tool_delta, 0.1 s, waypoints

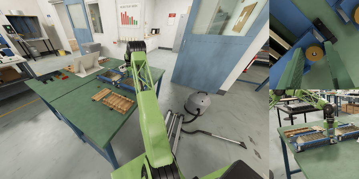R -75 577 1080, 0 100 -1, -50 0 87, 36. Base. Camera 628, 0 60 80, 100 0 0

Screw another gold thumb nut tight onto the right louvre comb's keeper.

R499500500500500497464 B500500500
